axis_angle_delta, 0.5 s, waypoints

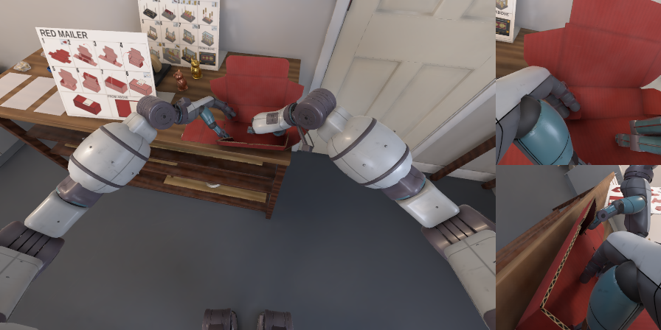R 711 -48 800, 49 -2 -87, 8 100 2, 46, tips 17 12 152, 20 103 154, 9 54 92. L 729 91 824, -7 -71 -70, -100 9 1, 92, tips 21 -2 154, 29 -114 155, 6 -114 154. Base. Camera 212 3 1345, 54 2 -84, 3 -100 0

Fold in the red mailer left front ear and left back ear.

right position: 0.2 -0.1 -1.4; rotation: 0.36 0.83 0.42 1.2; gripper: 4.8; thumb: 0.5 -0.1 0.1; index: 0.1 0.3 0.0; middle: 0.0 0.0 0.0
left position: 0.1 -0.6 -0.4; rotation: 0.97 0.17 -0.15 0.9; gripper: 9.3; thumb: 0.1 0.0 0.0; index: 0.0 0.0 0.0; middle: 0.0 -0.1 0.0
base: 0.0 0.0 0.0
